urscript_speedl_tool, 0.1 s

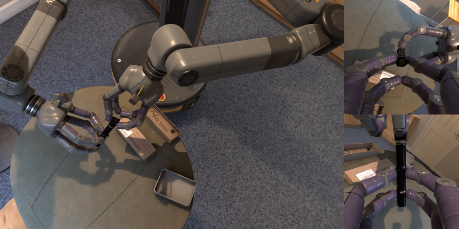R -143 794 243, 85 37 -36, -15 -49 -86, 11, tips 22 -16 175, 22 15 175, -22 16 175, -22 -18 175. L -81 725 294, -50 79 -35, -83 -32 46, 15, tips 22 17 176, 22 -17 175, -22 -7 172, -22 7 172. Camera 894, 9 92 39, 100 -10 0

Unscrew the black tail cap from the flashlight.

speedl(in_tool([0.000, 0.000, 0.000, 0.00, 0.00, 0.00]), a=5) # right
rq_move(255) # right
set_thumb([0.000, 0.000, 0.000]) # right
set_index([0.000, 0.000, 0.000]) # right
set_middle([0.000, 0.000, 0.000]) # right
set_ring([0.000, 0.000, 0.000]) # right
speedl(in_tool([0.003, 0.038, 0.001, -0.04, -0.01, -1.78]), a=5) # left
rq_move(255) # left
set_thumb([0.000, 0.010, 0.005]) # left
set_index([0.000, -0.015, 0.010]) # left
set_middle([0.000, -0.010, 0.005]) # left
set_ring([0.000, 0.011, 0.006]) # left
